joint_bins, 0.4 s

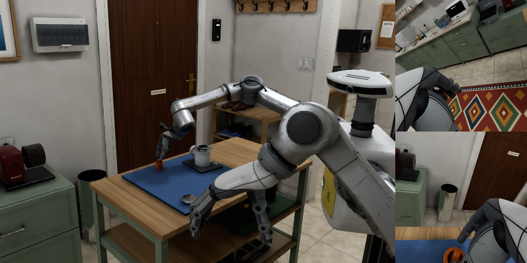R joints 102 53 -106 73 -107 65 -64, 791 -279 934, 30 17 -94, 49 -87 0, 19, tips 14 24 134, 17 73 136, 7 47 80, -10 44 71. L joints -22 88 68 119 99 -97 24, 382 552 1156, 0 0 -100, -100 0 0, 104, tips 9 10 133, 25 -112 135, 7 -113 135, -11 -113 131. Torso joints 607. Camera 342 1088 1511, 19 -93 -30, -98 -20 2

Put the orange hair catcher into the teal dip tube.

126 127 128 127 127 127 129 23 128 133 128 128 122 128 128 128 128 128 128 128 128 128 128 128 128 128 128 255 128 128 128 128 128 128 128 128 128 128 128 128 128
